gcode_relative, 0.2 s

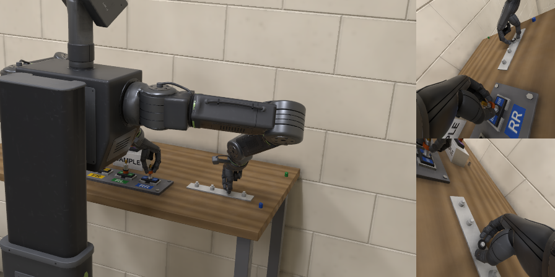R 430 -288 883, 0 0 -100, 86 50 0, 22, tips 13 22 104, 20 56 105, 5 56 105, -8 34 56, -18 33 50. L 379 -35 915, 0 0 -100, -87 50 0, 11, tips 13 -26 105, 20 -50 105, 5 -49 105, -9 -36 48, -19 -35 44. Base. Camera -1072 -769 1567, 89 33 -31, 37 -93 5

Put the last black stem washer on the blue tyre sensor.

T1 G91 G1 X0.0 Y0.0 Z0.0 A0.0 B0.0 C0.0 S14.8
T1 M100 (thumb) 0.1 2.1 0.0
T1 M100 (index) 0.0 -3.3 0.0
T1 M100 (middle) 0.0 -3.4 0.0
T2 G91 G1 X0.3 Y0.0 Z-8.2 A0.0 B0.0 C0.0 S0.0
T2 M100 (thumb) 0.0 3.6 1.5
T2 M100 (index) 0.6 -2.2 0.6
T2 M100 (middle) 0.1 -1.9 0.9
